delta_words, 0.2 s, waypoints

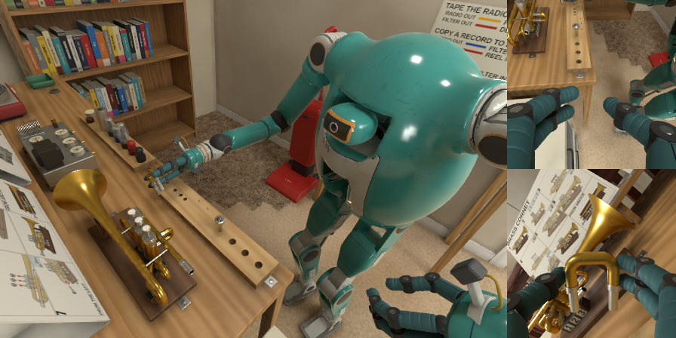R -242 497 556, -70 1 -71, -44 79 43, 50, tips 0 -33 145, 12 33 146, -12 35 146. L 219 380 192, -46 64 62, 79 -1 61, 28, tips 0 21 146, 12 -21 147, -12 -26 147. Base. Camera 1397, 4 63 77, 100 -6 0

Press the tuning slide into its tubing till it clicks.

R left 7 up 4 near 14 tipnear 9 tipright 10 close 15t500524493i500481496m500479496 L right 0 tipaway 0 close 1t500500500i500500500m500500500 B500500500
